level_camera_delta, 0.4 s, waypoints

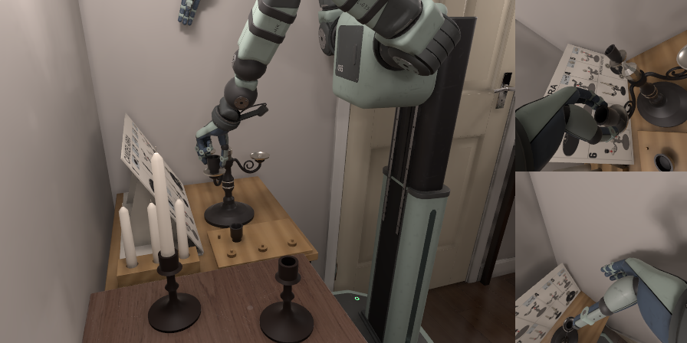R -195 -25 1070, -25 89 -39, -36 28 89, 81, tips 13 -10 103, 18 89 104, 3 90 105, -11 90 102. L -107 312 835, 1 100 0, 82 0 -57, 35, tips 12 -16 105, 21 -63 105, 5 -64 105, -8 -35 47. Base. Camera 515, 0 38 93, 100 1 0

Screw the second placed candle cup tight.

R499500502500500500500 L498500501499415500488t500494500i499506500m500505500r500501509 B500500500
